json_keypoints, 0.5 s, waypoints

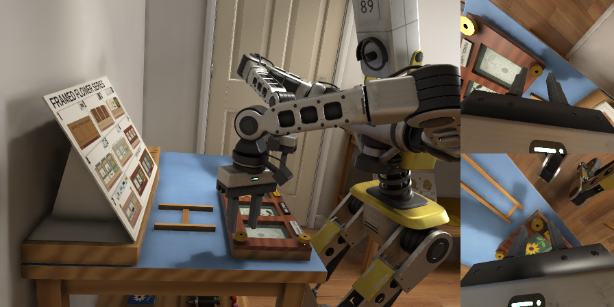R 303 -102 74, 0 0 -100, -72 69 0, 39. L 516 179 75, 0 0 -100, 99 14 0, 39. Base. Camera 783 739 403, -36 -89 -28, -93 34 10
{"right": {"points": [303.3, -101.7, 194.0, 324.3, -121.9, 73.9, 281.9, -81.3, 74.0]}, "left": {"points": [516.1, 178.9, 194.5, 544.7, 183.4, 74.5, 486.6, 174.9, 74.6]}, "base": [0.0, 0.0, 0.000]}

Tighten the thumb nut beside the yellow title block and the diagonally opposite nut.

{"right": {"points": [303.8, -100.6, 172.9, 321.1, -117.2, 52.9, 286.3, -83.8, 53.0]}, "left": {"points": [515.3, 177.8, 173.2, 540.4, 181.7, 53.1, 489.3, 174.3, 53.3]}, "base": [0.1, 0.0, 0.000]}
